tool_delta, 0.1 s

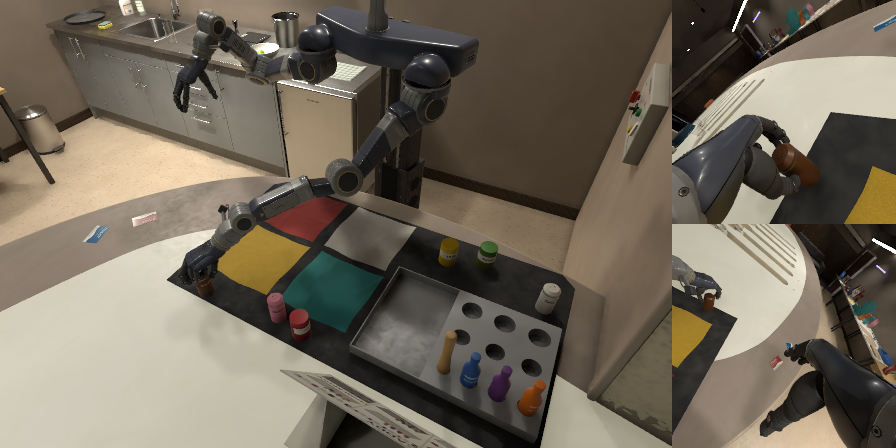R -467 600 1272, 0 100 0, -69 0 -72, 96, tips 15 -12 123, 21 106 124, 4 106 125, -13 107 122, -28 104 102. L -433 916 801, -20 97 -9, 88 22 42, 48, tips 15 -14 124, 24 -77 125, 6 -79 125, -10 -40 66, -22 -39 59. Base. Camera 989, -3 67 74, 100 4 0

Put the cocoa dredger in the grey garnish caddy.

R500500500 L500500500500500500492t500497500i500503500m500505500r500500500l500500500 B500500500
